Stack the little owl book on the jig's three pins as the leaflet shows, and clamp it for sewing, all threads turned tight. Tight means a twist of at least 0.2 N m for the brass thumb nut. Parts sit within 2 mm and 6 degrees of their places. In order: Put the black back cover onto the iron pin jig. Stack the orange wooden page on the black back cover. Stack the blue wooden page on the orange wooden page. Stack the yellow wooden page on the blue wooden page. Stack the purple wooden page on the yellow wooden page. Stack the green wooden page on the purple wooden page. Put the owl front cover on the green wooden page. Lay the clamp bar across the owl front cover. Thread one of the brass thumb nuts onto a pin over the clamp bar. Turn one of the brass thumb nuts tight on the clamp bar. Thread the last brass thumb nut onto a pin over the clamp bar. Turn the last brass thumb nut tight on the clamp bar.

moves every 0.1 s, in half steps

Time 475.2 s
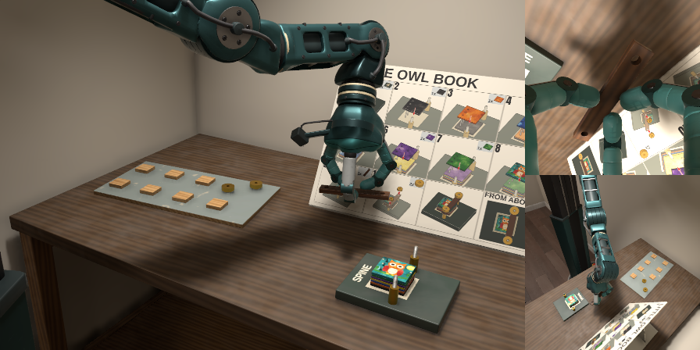C523 R541596457509599509529488595021t500478636i515508635m486508635e487524434

R492508461486464509500
R495508461489464509500
R499506462491464508500
R503504463493462505500
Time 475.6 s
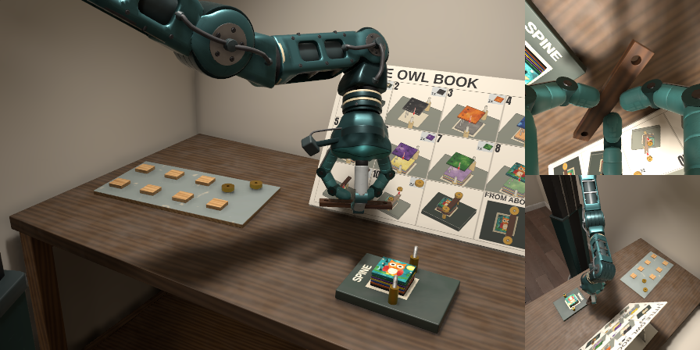C523 R540597449501600503503497600020t500478636i515508635m486508635e485529431

R508502464497462503500
R510500464500462503500
R515500465500462500500
R517500465500460500500
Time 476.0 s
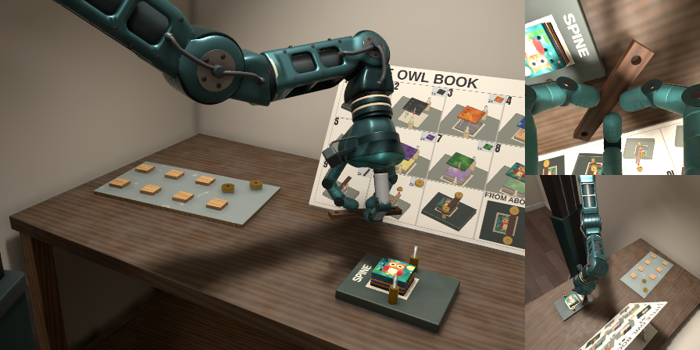C523 R543597441499600503475497597020t500478636i514508635m486508635e482536426

R519500463500460500500
R519498463502462501500
R517500462503462500500
R517500465501460498500
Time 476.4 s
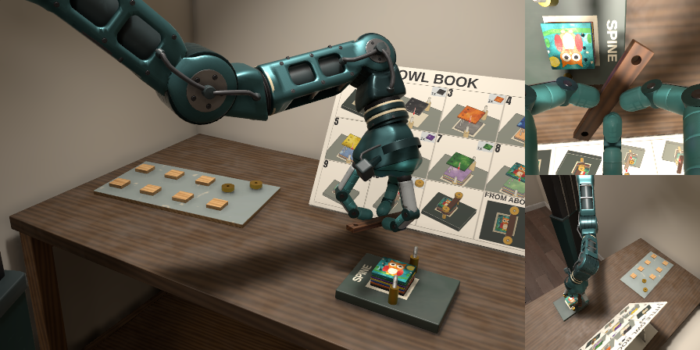C523 R547597434497600503449496586020t500478636i514508635m486508635e480541420

R516500463501460498500
R517498462501462498500
R516500461501462498500
R514500462501462498500
